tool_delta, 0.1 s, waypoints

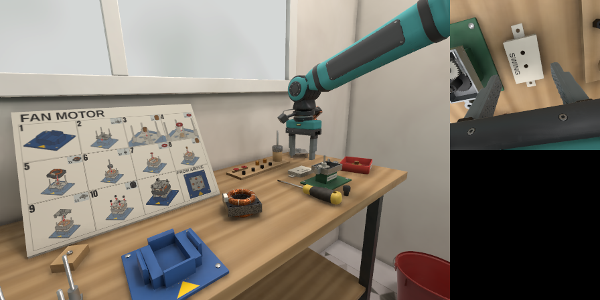R 264 190 705, -1 100 0, -56 0 83, 70. Camera 262, -1 22 97, 100 5 0

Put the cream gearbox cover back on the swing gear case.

R501501549
